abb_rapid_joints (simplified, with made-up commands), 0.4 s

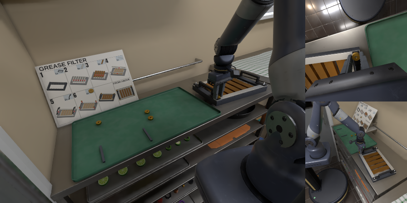R joints 11 36 98 0 46 152, 461 -78 53, 0 0 -100, -29 96 0, 23. Torso joints 532. Base. Camera -83 298 417, 85 -9 -52, -17 -98 -10
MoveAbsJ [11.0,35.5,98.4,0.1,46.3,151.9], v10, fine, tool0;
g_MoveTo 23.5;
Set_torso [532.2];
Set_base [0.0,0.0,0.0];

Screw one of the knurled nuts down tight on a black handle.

MoveAbsJ [11.1,35.5,98.3,0.1,46.4,152.4], v10, fine, tool0;
g_MoveTo 38.5;
Set_base [0.0,0.1,0.0];
